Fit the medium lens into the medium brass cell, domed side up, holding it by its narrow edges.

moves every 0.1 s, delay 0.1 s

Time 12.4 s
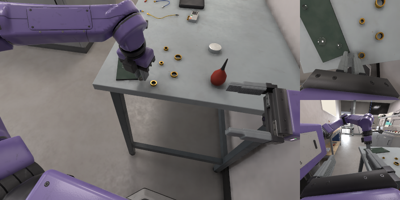C554 R541573298403507521519477596094e594510227 L494601349512597523588500452017e407541310

L530503497
L520505498
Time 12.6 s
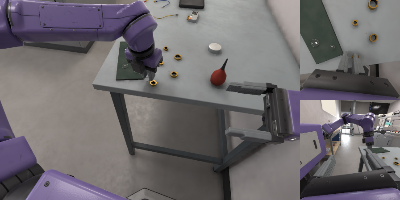C554 R541573298403507521519477596094e594510227 L500601348512597523588500452017e412539312

L510505499
L503505500
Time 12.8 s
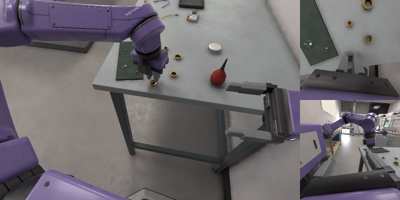C554 R541573298402507521519477596094e594510227 L503602348512597523588500452017e416539313

Le502497499
hold
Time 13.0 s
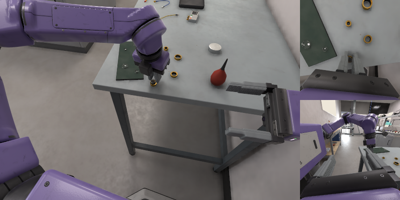C554 R541573298402507521519477596094e594510227 L504603348513597523588500452017e417539314

hold
hold
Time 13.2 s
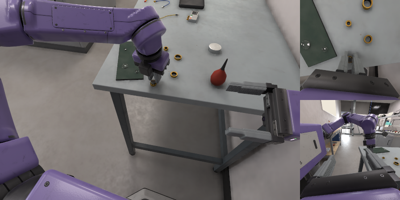C554 R541573298402507521519477596094e594510227 L504603348513597523588500452017e417538314

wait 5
L501500499
L501501499
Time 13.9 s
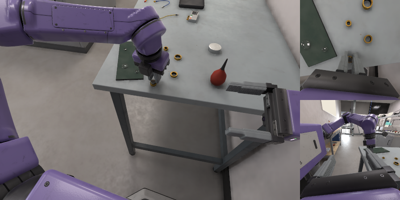C554 R541573298402507521519477596094e594510227 L504603348513597523588500452017e417538313

L501502499
hold
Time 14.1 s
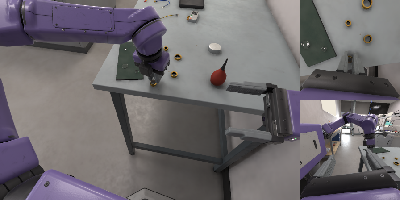C554 R541573298402507521519477596094e594510227 L504603348513597523588500452017e417538314

L500502500
L500502500
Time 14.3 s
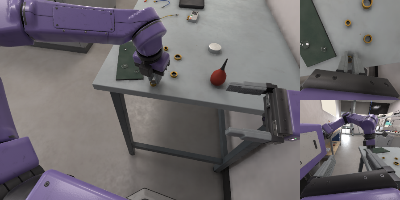C554 R541573298402507521519477596094e594510227 L504604348513597523588500452017e417538314

hold
hold
L500500500
